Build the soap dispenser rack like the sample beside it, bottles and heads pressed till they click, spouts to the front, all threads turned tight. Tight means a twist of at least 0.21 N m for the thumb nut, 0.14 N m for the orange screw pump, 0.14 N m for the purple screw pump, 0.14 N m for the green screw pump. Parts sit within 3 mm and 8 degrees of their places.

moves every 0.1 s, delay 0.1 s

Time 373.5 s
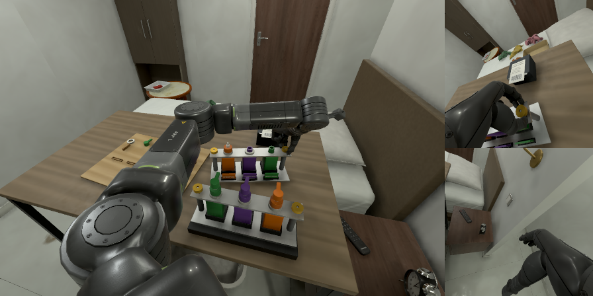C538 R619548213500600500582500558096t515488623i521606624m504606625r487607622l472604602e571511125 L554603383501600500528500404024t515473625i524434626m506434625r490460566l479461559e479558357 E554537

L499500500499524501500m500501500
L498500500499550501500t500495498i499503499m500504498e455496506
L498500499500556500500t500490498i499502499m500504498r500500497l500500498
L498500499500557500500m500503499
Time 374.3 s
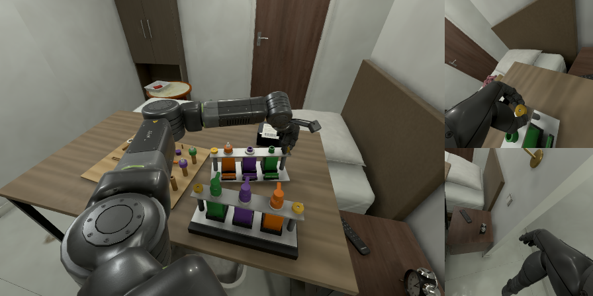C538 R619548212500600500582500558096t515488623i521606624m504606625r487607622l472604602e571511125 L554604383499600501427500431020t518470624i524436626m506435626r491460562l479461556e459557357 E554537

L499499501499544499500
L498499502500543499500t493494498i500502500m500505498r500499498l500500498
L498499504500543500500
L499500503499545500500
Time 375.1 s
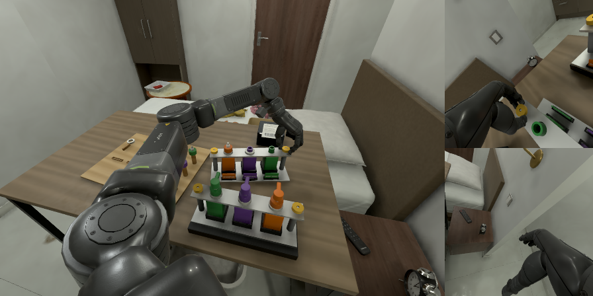C538 R619548212500600500582500558096t515488623i521606624m504606625r487607622l472604602e571511125 L554604383500600500414500551020t515471624i524435626m506436625r490458558l478459552e468560358 E554537

L500499498t503500500i500499500m500498500
Lt502501500i500498500m500498500r500500501
Lt501501500i500497500m500497500
Lt500502500i500497500m500497500
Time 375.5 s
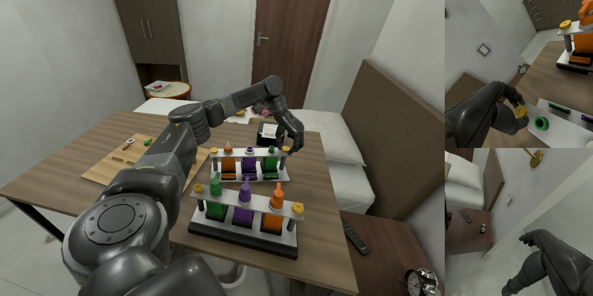C538 R619548212500600500582500558096t515488623i521606624m504606625r487607622l472604602e571511125 L554603383500600500422500563024t518473625i524435626m506434625r491458559l478460553e476560357 E554537

Lt500503500i500496500m500497500
hold
Lt500501500
hold
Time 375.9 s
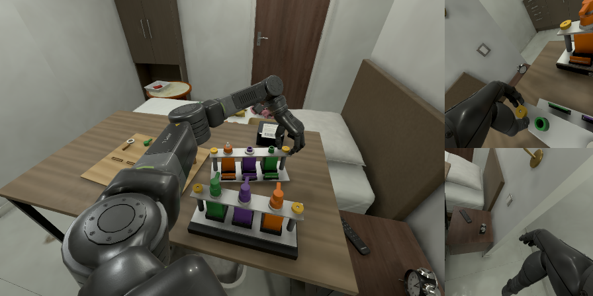C538 R619548212500600500582500558096t515488623i521606624m504606625r487607622l472604602e571511125 L554604383500600500422500563031t518476625i524430626m506430625r490459559l478460553e476560357 E554537

Li499498500r500501501l501500501
Lt498500500i499499500r500500502l501501503
Lr500500502l500501504
Li500501500r500500502
Lt499500500r500500502l500500503
Lt499500500
Lr500500502
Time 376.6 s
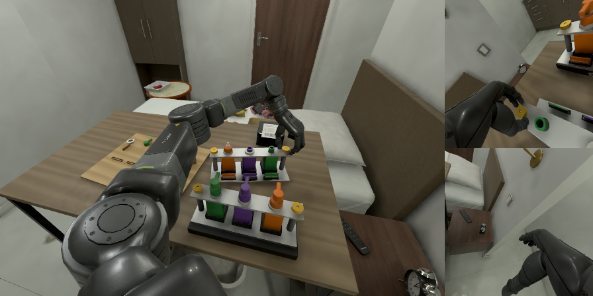C538 R619548212500600500582500558096t515488623i521606624m504606625r487607622l472604602e571511125 L554604383500600500422500563031t516476625i523430626m506430625r490459563l478461558e476560357 E554537

L499499500500499500500r500500502
L500499501501492500500
L501499501501483500500r500500502
L500500501500470500500i500500499
L499500500500459500500r500501501e461493500
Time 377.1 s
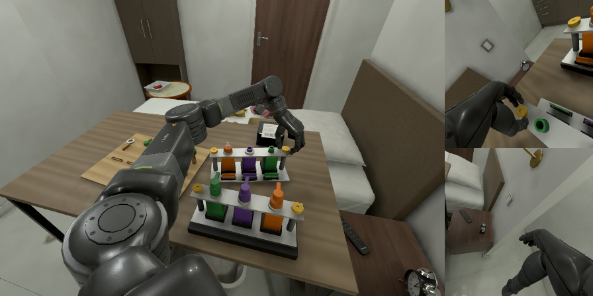C538 R619548212500600500582500558096t515488623i521606624m504606625r487607622l472604602e571511125 L554603383500600500416499554031t515476625i524430626m506430625r490459565l479461559e472560357 E554537

L499499500500455500500
L500499499500456499500
L501499499500470498500
hold
